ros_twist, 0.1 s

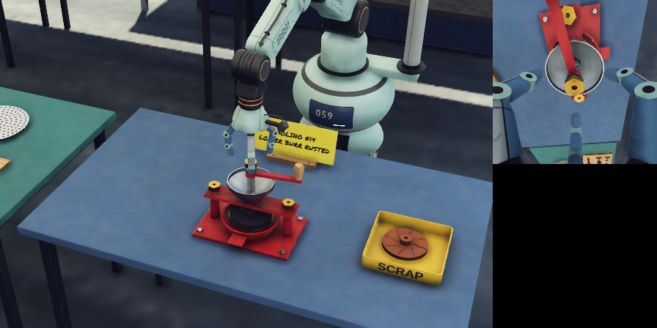R 624 -68 1021, 0 0 -100, 79 -62 0, 94, tips 0 -57 146, 49 26 147, -45 28 147. Base. Camera 2041 475 2047, -77 -30 -57, -36 93 0

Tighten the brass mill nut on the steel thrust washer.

twist: {linear: {x: -0.052, y: 0.006, z: 0.189}, angular: {x: 0.00, y: 0.00, z: 0.00}}
gripper: {position: 0.141}
thumb: {thumb_x: 0.000, thumb_y: -0.020, thumb_z: 0.001}
index: {index_x: 0.029, index_y: 0.017, index_z: -0.003}
middle: {middle_x: -0.027, middle_y: 0.015, middle_z: -0.002}
cmd_vel: {linear: {x: 0.000, y: 0.000}, angular: {z: 0.00}}
